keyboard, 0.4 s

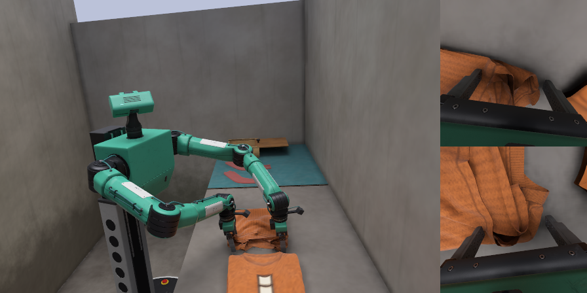R -3 820 1268, 15 99 8, -10 10 -99, 109. L 210 821 1233, 7 99 10, -10 10 -99, 110. Base. Camera 840, -2 28 96, 100 8 0

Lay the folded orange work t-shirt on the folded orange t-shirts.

R> a1 f1 s1 x7 L> d1 f1 s2 x7
